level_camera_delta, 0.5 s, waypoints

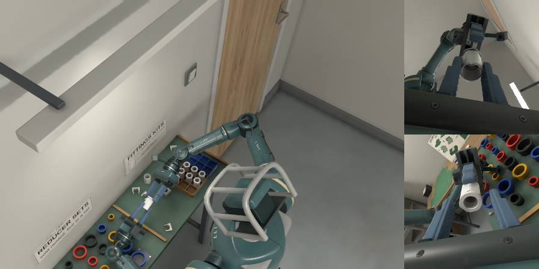R -78 1549 889, -51 35 -79, -52 60 60, 52. L -104 1565 851, 52 -34 78, -68 -72 14, 29. Base. Camera 1764, 6 78 62, 100 -8 0

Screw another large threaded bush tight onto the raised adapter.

R501500500563458596500 L501499500439540407490 B500500500
